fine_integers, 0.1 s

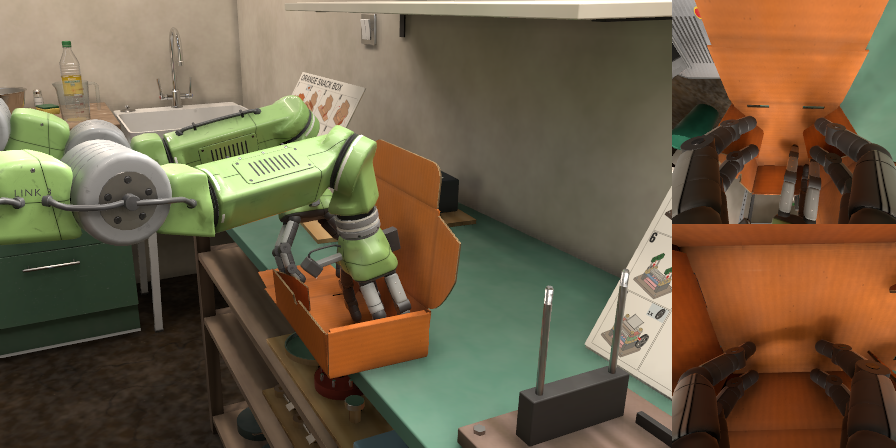R 597 -71 22, 21 1 -98, 2 100 1, 65, tips 19 -38 147, 18 43 147, -18 39 146, -18 -39 146. L 560 69 50, -1 -47 -88, 100 -2 0, 64, tips 18 41 147, 18 -39 147, -18 -38 147, -18 39 147. Base. Camera 206 -845 470, 37 87 -32, 92 -39 -1
59733,-7131,2171,277,29287,128,6544,1858,-3845,14651,1842,4299,14672,-1842,3874,14639,-1842,-3878,14637,56048,6909,5039,19695,19238,-4902,6422,1848,4149,14666,1842,-3874,14659,-1842,-3800,14679,-1842,3942,14668,0,0,0

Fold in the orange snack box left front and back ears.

59392,-7303,397,328,29313,-126,5033,1824,-3241,14583,1842,2964,14773,-1842,3934,14711,-1842,-3848,14710,55961,8493,6847,19662,19369,-3890,5717,1848,3687,14665,1842,-3589,14658,-1842,-3652,14678,-1842,3655,14668,-6,1,-2
